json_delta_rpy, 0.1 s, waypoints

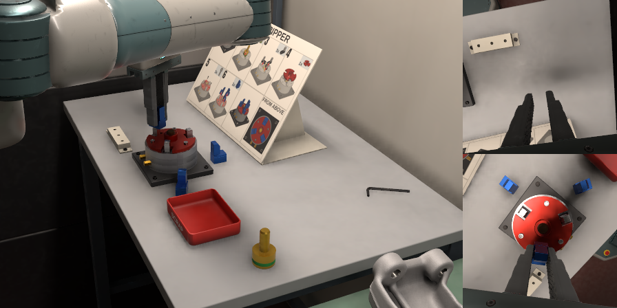R 514 187 114, 0 0 -100, -95 -31 0, 23. L 621 405 145, 0 0 -100, 24 97 0, 22. Base. Camera -137 -960 735, 53 70 -48, 80 -60 1

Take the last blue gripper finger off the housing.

{"right": {"position": {"x": -12.9, "y": -20.9, "z": 37.8}, "rotation": {"roll": 0.1, "pitch": 0.1, "yaw": 0.2}, "grip": 0.00}, "left": {"position": {"x": -0.5, "y": 0.4, "z": 0.7}, "rotation": {"roll": -0.3, "pitch": 0.2, "yaw": 0.5}}, "base": {"forward": 0.8, "left": 0.3, "turn_left": 0.0}}
